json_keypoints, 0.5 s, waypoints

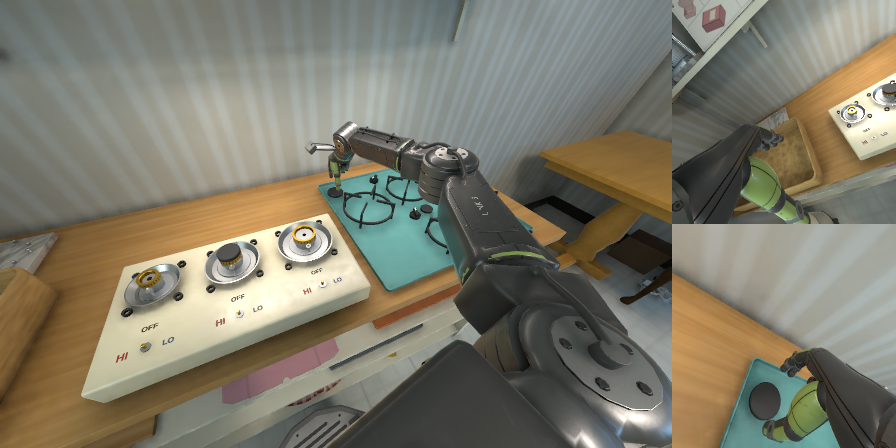R 689 -408 922, -1 0 -100, 94 -35 -1, 73, tips 15 3 125, 24 91 125, 7 91 125, -10 40 66, -21 39 60. L 304 388 1289, 0 0 -100, -100 0 0, 96, tips 15 12 123, 21 -106 124, 4 -106 125, -13 -107 122, -28 -104 102. Base. Head -32 43. Camera 92 -43 1361, 62 -38 -68, -52 -85 0
{"right": {"points": [690.6, -407.8, 1041.7, 645.7, -392.3, 922.1, 732.9, -424.5, 921.3], "thumb": [15.0, 2.8, 124.5], "index": [23.8, 90.7, 125.3], "middle": [6.5, 91.0, 125.4], "ring": [-9.7, 40.3, 65.9], "little": [-21.0, 39.2, 59.6]}, "left": {"points": [304.3, 388.0, 1408.7, 246.1, 387.9, 1288.8, 362.1, 387.9, 1288.6], "thumb": [15.0, 12.0, 123.1], "index": [21.1, -105.6, 124.2], "middle": [4.0, -106.2, 125.3], "ring": [-12.6, -106.9, 121.5], "little": [-28.1, -104.4, 102.2]}, "base": [0.0, 0.0, 0.000], "head": [-0.550, 0.750]}

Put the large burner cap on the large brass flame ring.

{"right": {"points": [686.0, -405.1, 1013.1, 647.2, -390.9, 893.0, 725.3, -419.6, 893.2], "thumb": [15.0, 7.2, 124.5], "index": [23.8, 87.7, 125.3], "middle": [6.5, 88.1, 124.4], "ring": [-9.7, 40.3, 66.0], "little": [-21.6, 39.3, 59.0]}, "left": {"points": [304.4, 388.1, 1408.7, 246.2, 387.9, 1288.8, 362.2, 387.9, 1288.6]}, "base": [0.0, -0.1, 0.000]}
